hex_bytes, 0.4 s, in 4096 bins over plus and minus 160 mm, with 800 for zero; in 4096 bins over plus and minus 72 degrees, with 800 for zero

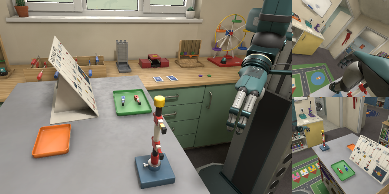R 222 257 365, -19 94 -28, -60 -34 -72, 58, tips 15 10 124, 24 81 125, 6 85 125. Base. Camera 1282, 2 47 88, 100 -4 0

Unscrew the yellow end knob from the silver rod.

441A8570C8EC7AD8E58B77FF8258008007EC8018007C1801800800800
